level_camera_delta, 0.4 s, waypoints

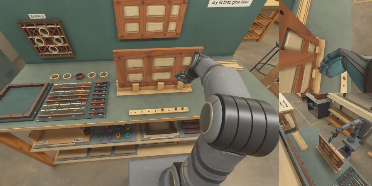R 210 451 524, -51 52 69, 65 75 -9, 5, tips 12 28 104, 20 46 105, 5 47 105. Base. Head -5 48. Camera 1493, 0 74 67, 100 0 0

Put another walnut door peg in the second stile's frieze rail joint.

R509437518525553551495t500509497i499495498m500495498 B500500500 E499500
